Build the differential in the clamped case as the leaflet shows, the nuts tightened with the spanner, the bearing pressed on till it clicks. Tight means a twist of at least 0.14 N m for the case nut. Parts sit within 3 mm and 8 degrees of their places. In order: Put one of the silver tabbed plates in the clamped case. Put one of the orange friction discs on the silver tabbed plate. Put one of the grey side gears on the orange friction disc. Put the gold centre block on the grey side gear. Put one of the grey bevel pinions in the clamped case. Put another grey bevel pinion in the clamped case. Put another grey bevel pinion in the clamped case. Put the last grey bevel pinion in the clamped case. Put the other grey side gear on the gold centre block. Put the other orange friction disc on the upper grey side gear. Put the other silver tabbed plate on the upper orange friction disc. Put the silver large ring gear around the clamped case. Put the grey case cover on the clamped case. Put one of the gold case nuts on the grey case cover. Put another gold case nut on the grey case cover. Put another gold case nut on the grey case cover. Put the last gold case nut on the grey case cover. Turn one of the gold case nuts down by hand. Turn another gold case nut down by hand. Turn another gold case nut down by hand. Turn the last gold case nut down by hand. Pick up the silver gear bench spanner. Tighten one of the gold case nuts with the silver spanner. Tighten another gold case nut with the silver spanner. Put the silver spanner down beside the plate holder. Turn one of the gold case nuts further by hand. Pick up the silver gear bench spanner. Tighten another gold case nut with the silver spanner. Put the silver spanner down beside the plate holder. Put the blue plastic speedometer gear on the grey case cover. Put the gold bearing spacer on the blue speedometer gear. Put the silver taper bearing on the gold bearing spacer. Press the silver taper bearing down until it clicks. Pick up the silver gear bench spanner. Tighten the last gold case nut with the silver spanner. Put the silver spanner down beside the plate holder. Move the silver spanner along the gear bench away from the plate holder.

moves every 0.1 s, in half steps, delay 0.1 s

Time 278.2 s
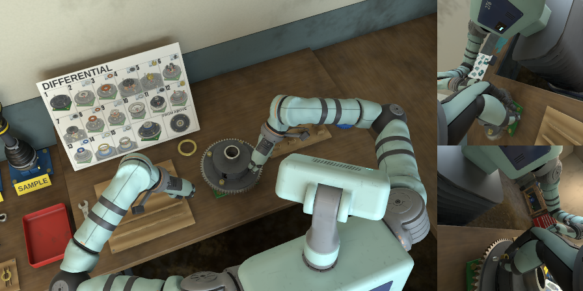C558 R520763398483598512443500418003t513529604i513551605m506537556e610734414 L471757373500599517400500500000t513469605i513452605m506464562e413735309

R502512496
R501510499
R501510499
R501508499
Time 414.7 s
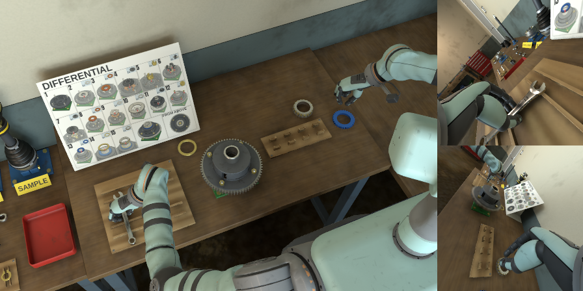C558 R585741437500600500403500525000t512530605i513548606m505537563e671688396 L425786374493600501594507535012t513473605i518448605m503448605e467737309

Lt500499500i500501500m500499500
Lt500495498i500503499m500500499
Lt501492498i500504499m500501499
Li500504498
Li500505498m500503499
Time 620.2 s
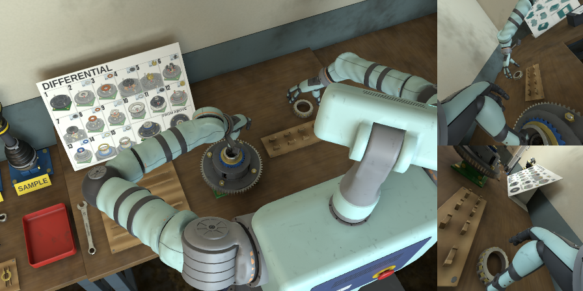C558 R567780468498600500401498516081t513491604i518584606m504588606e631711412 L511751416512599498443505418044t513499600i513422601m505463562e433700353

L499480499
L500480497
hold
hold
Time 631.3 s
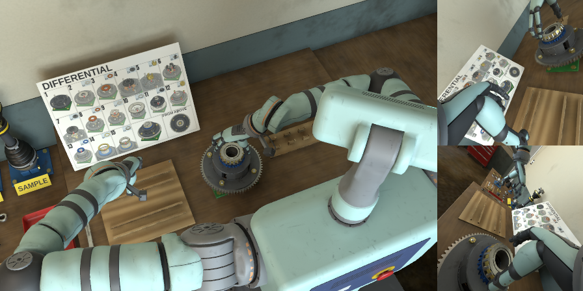C558 R504751405498600503401498517078t512494605i518585606m503584605e599705421 L440749383500600500483500401044t512499600i513422601m505463562e416671298

R501496499495500497500t500510500i500492500m500489500
Rt500510499i500492499m500488500
Rt500509499i500495498m500493500
Rt500503500i500493499m500495500
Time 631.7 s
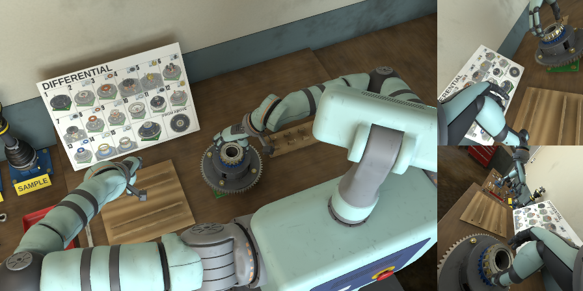C558 R504750405500600500401500517056t513506604i518575605m504572605e598705422 L440749383500600500483500401044t512499600i513422601m505463562e416671298

Rt500504500i500495500m500497500
Rt500502500i500499500m500499500
Rt501513499i500494500m500497499
R503498500t500502500i500498500m500499500
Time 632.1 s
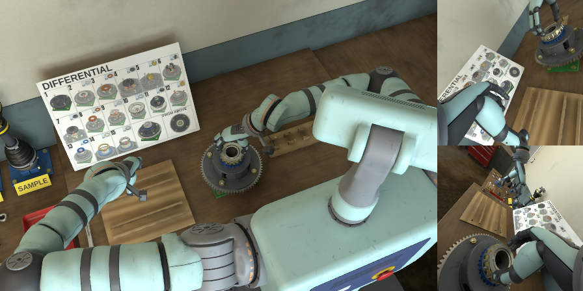C558 R504750405500600500401500517047t513511604i518570605m504570605e598705422 L440749383500600500483500401044t512499600i513422601m505463562e416671298

Rt500510499i500492499m500496499
R504498499t500496500i500501500m500500501
hold
hold
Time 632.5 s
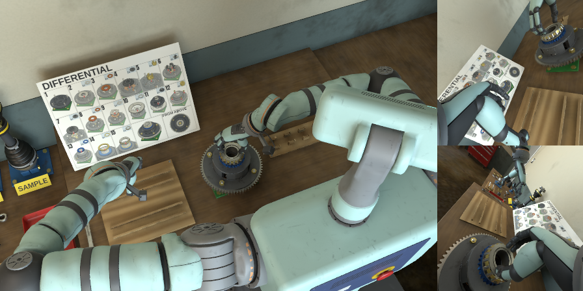C558 R504751405500600500401500517043t513513604i518568605m504568605e599705422 L440749383500600500483500401044t512499600i513422601m505463562e416671298

Rm500501500
R503500500
R501506499
R501510499
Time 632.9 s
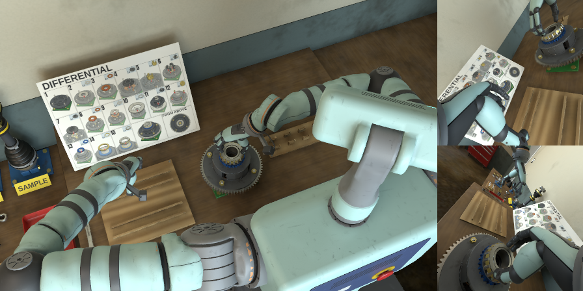C558 R504751405500600500401500517046t513511604i518569605m503569605e599705421 L440749383500600500483500401044t512499600i513422601m505463562e416671298

R503512497
R504516499
R504520499499500499500
R503524500t500499500
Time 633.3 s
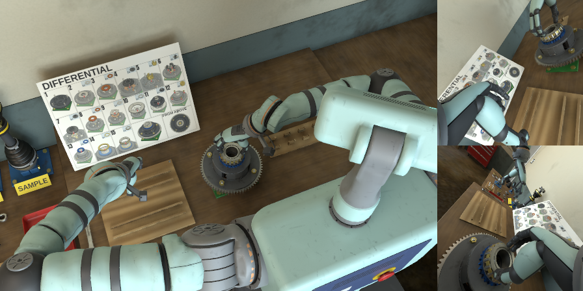C558 R504751405499600501401499517046t512511604i518569605m503569605e599706421 L440749383500600500483500401044t512499600i513422601m505463562e416671298

R503528500t500499501
R504528499
Rt501499501
hold
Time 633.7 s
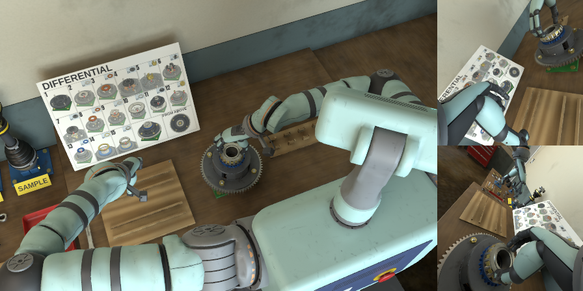C558 R504752405499600501401499517046t512510604i518569605m503569605e598706421 L440749382500600500483500401044t512499600i513422601m505463562e416671298

hold
R504518499m501501501
R504508499t502498501
R504498499i500500501
R504492499
R504490499t500499500
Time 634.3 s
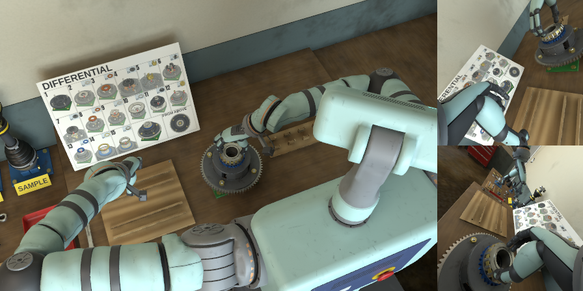C558 R504751405500600500401500517048t513509605i518569606m504569605e599705421 L440749383500600500483500401044t512499600i513422601m505463562e416671298

Rt499501500
Rm500499500
Ri500500499
hold
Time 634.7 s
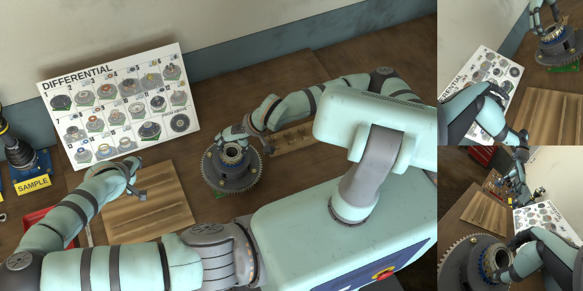C558 R504751405500600500401500517048t513509605i518569606m504569606e599705422 L440749383500600500483500401044t512499600i513422601m505463562e416670298

R501498499
Rt500497499i500504500m500504499
Rt500491499i500509500m500509499
Rt500486500i500514500m500514500
hold
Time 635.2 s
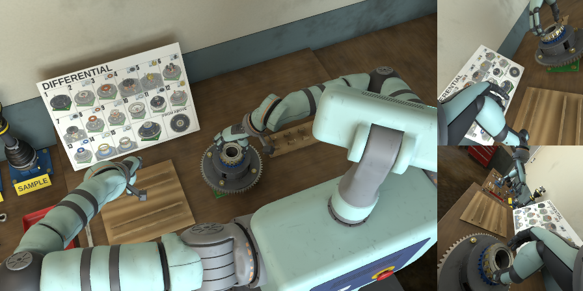C558 R504751405500600500401500517059t513504604i518575605m504575605e599705422 L440749383500600500483500401044t512499600i513422601m505463562e416670298

hold
hold
hold
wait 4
R501502499
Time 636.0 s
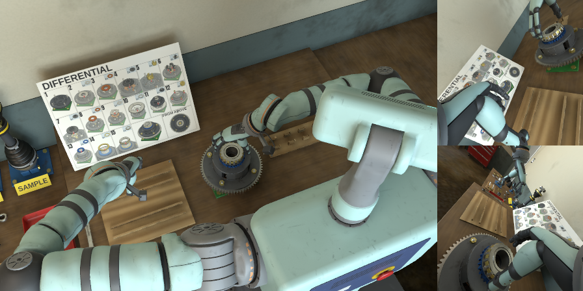C558 R504751405500600500401500517076t513495605i518584605m504583605e599705422 L440749383500600500483500401044t512499600i513422601m505463562e416671298

R501508499
R503512497500500503500
R503514497
R501514499
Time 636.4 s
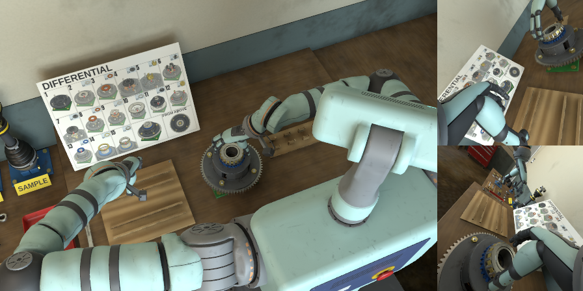C558 R504753405499600500401499517076t513495605i518584605m504583605e599707421 L440749383500600500483500401044t512499600i513422601m505463562e416671298

R501512499
R501506499501500501500
hold
hold
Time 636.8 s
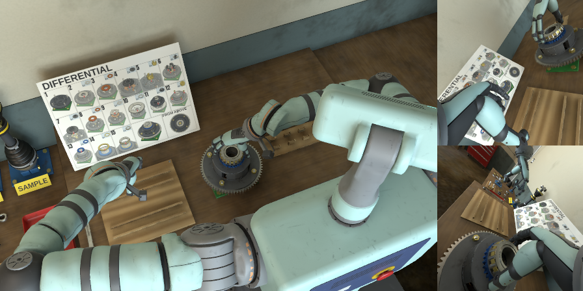C558 R504756405498600501401498517076t513495605i518583605m504583605e599709420 L440749383500600500483500401044t512499600i513422601m505463562e416671298

Rt500501500i500497500m500498500
Rt500507500i500494500m500496500
Rt500509500m500495500
Rt500502499i500495500m500495500
Rt500497500i500500501m500495500
Rt500502501i500497501m500499500
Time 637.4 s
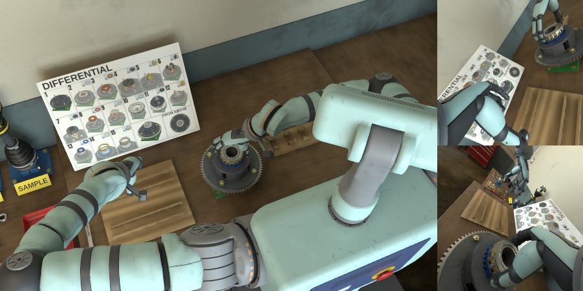C558 R504756405498600501401498517067t513499604i518579605m504579605e599709420 L440749383500600500483500401044t512499600i513422601m505463562e416671298

Rt500510501i500492501m500498500
Rt501517500i500488500m500496500
Rt501517500i500488500m500494500
hold
hold
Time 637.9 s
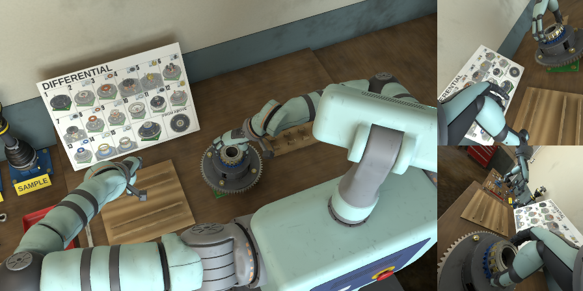C558 R504755405498600500401498517064t513501605i518577606m504578606e599709420 L440749383500600500483500401044t512499600i513422601m505463562e416671298

R504496499
hold
R503496500
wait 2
Rt500511500i499491500m500496499
Rt500504500i500497500m500499500
Rt500499500i500501500m500501500
Rt500499500i500501500m500501500
Rt500498500i500502500m500502500
R503498497t500498500i500502500m500503500
Rt500495500i500506500m500507500
